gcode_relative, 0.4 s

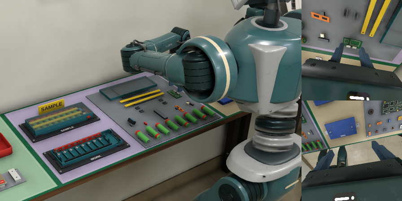R 312 -314 241, 0 0 -100, 0 -100 0, 110. L 454 -54 40, 0 0 -100, 100 -1 0, 44. Base. Camera -739 1025 934, 67 -54 -52, -60 -80 5

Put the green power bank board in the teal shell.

T2 G91 G1 X-0.1 Y-0.2 Z-1.1 A0.0 B0.0 C0.0 S41.5
